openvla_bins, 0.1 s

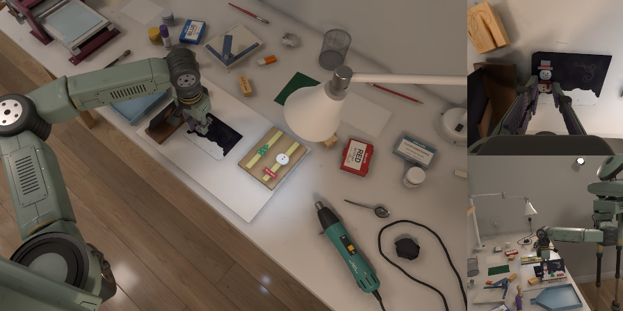R -99 -85 1006, 6 44 89, 79 53 -31, 25. Base. Camera 1635, -4 -47 -88

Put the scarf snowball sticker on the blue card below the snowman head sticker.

128 128 129 128 128 128 33 128 128 128
